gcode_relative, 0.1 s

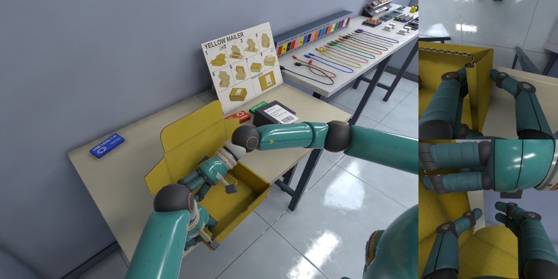R 513 310 907, -1 89 -45, -5 45 89, 23, tips 0 -20 145, 12 20 146, -12 20 146. L 447 295 824, 3 -27 -96, -11 96 -27, 3, tips 0 10 143, 12 -11 145, -12 -11 146. Base. Camera 201 453 1444, 58 -44 -68, -60 -80 0

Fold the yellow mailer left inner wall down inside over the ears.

T1 G91 G1 X-0.1 Y0.2 Z-2.5 A0.0 B0.0 C0.0 S24.0
T2 G91 G1 X0.0 Y0.0 Z0.0 A0.0 B0.0 C0.0 S0.0
